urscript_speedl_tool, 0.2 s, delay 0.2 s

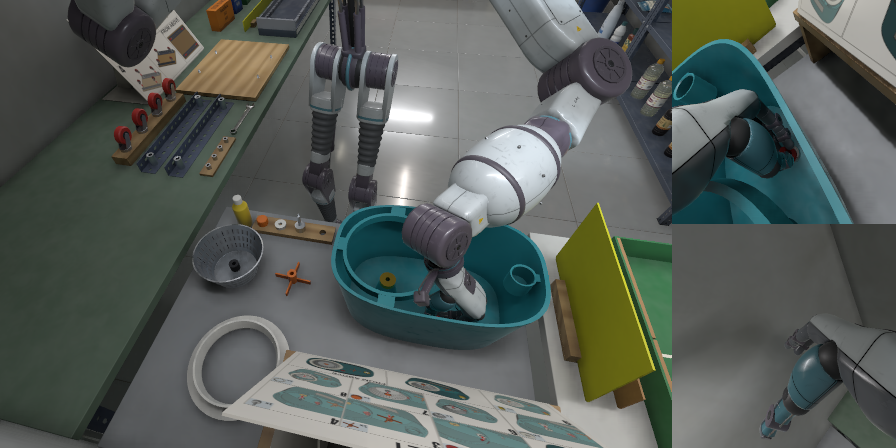R -293 -30 386, 30 43 -85, -92 -11 -37, 119, tips 21 -14 152, 30 130 154, 6 130 155. L 194 697 308, -26 96 7, -94 -27 22, 4, tips 22 -46 153, 34 -70 155, 9 -71 154. Camera 749, -2 78 63, 100 2 0

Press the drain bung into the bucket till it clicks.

speedl(in_tool([0.000, 0.000, 0.000, 0.00, 0.00, 0.00]), a=5) # right
rq_move(0) # right
set_thumb([0.000, 0.000, 0.000]) # right
set_index([0.000, 0.000, 0.000]) # right
set_middle([0.000, 0.000, 0.000]) # right
speedl(in_tool([-0.003, 0.000, -0.007, 0.08, 0.00, 0.00]), a=5) # left
rq_move(255) # left
set_thumb([0.000, 0.000, 0.000]) # left
set_index([0.000, 0.000, 0.000]) # left
set_middle([0.000, 0.000, 0.000]) # left
